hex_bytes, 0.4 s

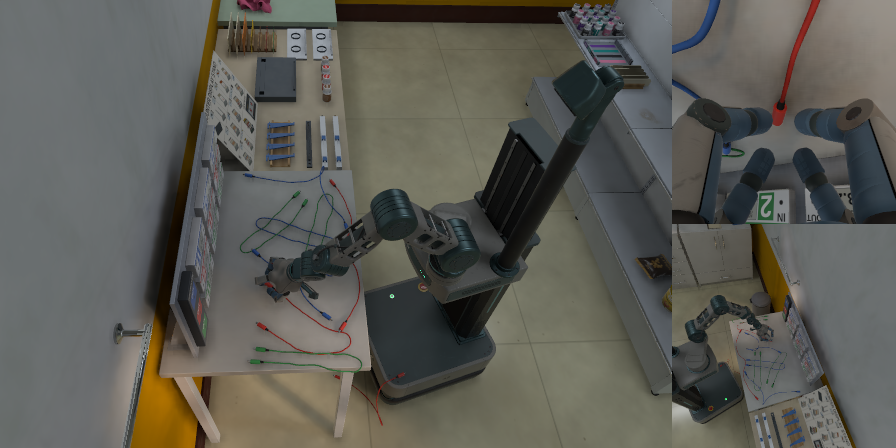R -146 1346 806, -51 81 28, -84 -41 -35, 33, tips 0 -27 158, 26 0 158, 0 25 157, -26 0 158. Base. Camera 2189, 3 79 61, 100 -4 0

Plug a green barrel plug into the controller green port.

A9F9F05988BA985724CC980080F7FB7EC8007FD800800800800800800800800800
